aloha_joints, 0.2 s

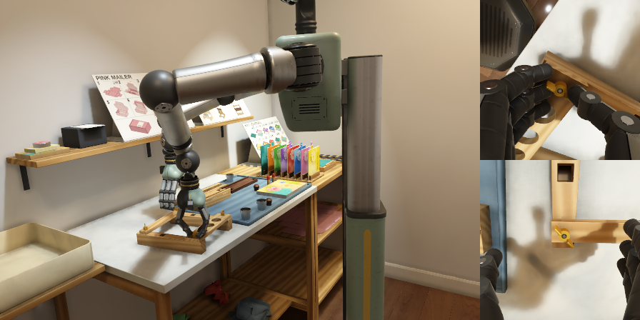R joints 77 22 -97 74 -74 -9 61, 574 -133 100, 0 -1 -100, 16 99 -1, 126, tips 0 -73 145, 23 72 147, 0 71 147, -23 72 147. L joints 87 25 -122 106 -58 -12 1, 427 118 74, -1 0 -100, 98 20 -1, 16, tips 0 17 145, 23 -17 147, 0 -16 147, -23 -16 147. Torso joints 857. Base. Camera 48 1250 560, 18 -96 -21, -98 -17 -6
[1.510, 0.431, -2.128, 1.859, -1.019, -0.209, 0.011, 0.13, 0.000, 0.017, 0.145, 0.023, -0.017, 0.147, 0.000, -0.016, 0.147, -0.023, -0.016, 0.147, 1.338, 0.389, -1.701, 1.293, -1.300, -0.157, 1.060, 1.00, 0.000, -0.073, 0.145, 0.023, 0.072, 0.147, 0.000, 0.071, 0.147, -0.023, 0.072, 0.147, 0.857, 0.000, 0.000, 0.000]

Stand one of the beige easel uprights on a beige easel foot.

[1.499, 0.444, -2.100, 1.864, -1.044, -0.215, 0.153, 0.00, 0.000, 0.013, 0.143, 0.023, -0.018, 0.147, 0.000, -0.012, 0.145, -0.023, -0.018, 0.147, 1.338, 0.488, -1.707, 1.380, -1.284, -0.184, 1.220, 0.87, 0.000, -0.063, 0.145, 0.023, 0.062, 0.147, 0.000, 0.062, 0.147, -0.023, 0.061, 0.147, 0.856, 0.000, 0.000, 0.000]
